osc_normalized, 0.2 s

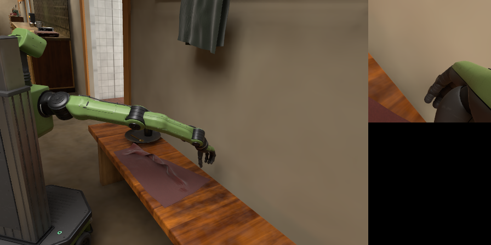R 273 -810 103, 3 -3 -100, 90 -43 4, 39, tips 15 20 124, 21 73 125, 4 74 125, -13 75 122. Camera -913 -887 796, 92 15 -37, 19 -98 7

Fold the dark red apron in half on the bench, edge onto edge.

[-0.071, -0.066, 0.001, -0.025, 0.024, -0.092, 0.18, 0.000, 0.000, 0.000, 0.000, 0.000, 0.000, 0.000, 0.000, 0.000, 0.000, 0.000, 0.000]
